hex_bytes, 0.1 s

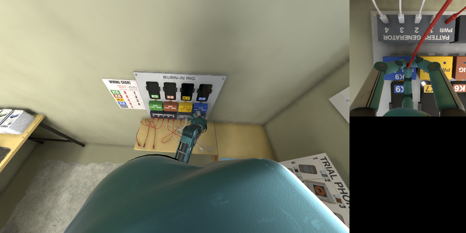R 147 647 436, 5 39 92, -85 -46 24, 5, tips 0 -11 151, 10 6 151, -8 5 148. Base. Head -30 57. Camera 855, 0 84 54, 100 0 0

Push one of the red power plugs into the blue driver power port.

7F78048107F87F97FFF96800800800800800800800800800800800800800800
